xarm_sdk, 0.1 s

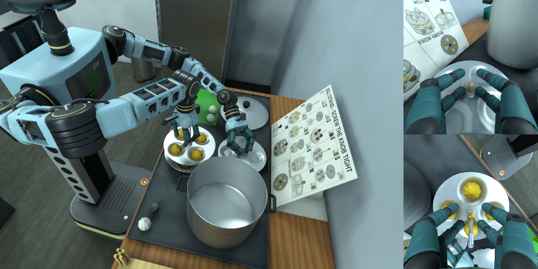R 461 -24 948, 0 0 -100, -76 65 0, 38, tips 18 -28 131, 19 27 131, -19 21 133, -19 -20 133. L 675 49 865, 50 -72 -47, -82 -57 1, 19, tips 19 17 130, 19 -17 129, -19 -17 130, -19 16 129. Base. Camera 630 -539 1556, -14 66 -74, 96 27 5
right.set_servo_cartesian([461.0, -23.6, 947.7, -179.9, -0.1, -130.2])
right.set_gripper_position(291)
right.move_thumb(18.0, -27.6, 131.1)
right.move_index(18.6, 26.9, 131.4)
right.move_middle(-18.6, 20.5, 133.2)
right.move_ring(-18.6, -20.3, 133.0)
left.set_servo_cartesian([674.5, 49.4, 865.0, 179.4, -61.9, -54.5])
left.set_gripper_position(141)
left.move_thumb(18.8, 17.5, 129.9)
left.move_index(18.6, -17.3, 129.4)
left.move_middle(-18.6, -17.3, 129.5)
left.move_ring(-18.6, 16.1, 129.3)
base.move(0.0, 0.0, 0.0)

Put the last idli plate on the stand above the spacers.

right.set_servo_cartesian([460.7, -23.7, 962.4, -179.9, -0.2, -130.1])
right.set_gripper_position(279)
right.move_thumb(18.0, -26.6, 131.1)
right.move_index(18.6, 26.1, 131.4)
right.move_middle(-18.6, 28.4, 131.9)
right.move_ring(-18.6, -28.2, 131.7)
left.set_servo_cartesian([674.5, 49.7, 863.3, 179.5, -61.8, -54.5])
left.set_gripper_position(203)
left.move_thumb(18.8, 21.3, 131.5)
left.move_index(18.6, -22.0, 131.2)
left.move_middle(-18.6, -21.9, 131.3)
left.move_ring(-18.6, 21.5, 131.2)
base.move(-0.1, 0.1, 0.0)
